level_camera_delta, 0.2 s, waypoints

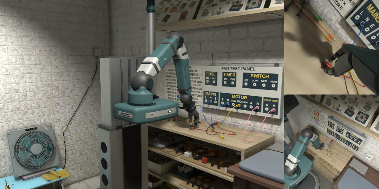R 334 442 1632, 1 100 -1, 68 0 73, 13, tips 15 27 124, 15 66 126, 7 44 74. Base. Camera 457, 0 14 99, 100 1 0

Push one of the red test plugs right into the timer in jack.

R499503500500500500501t499499500i500501500m500500499 B500500500
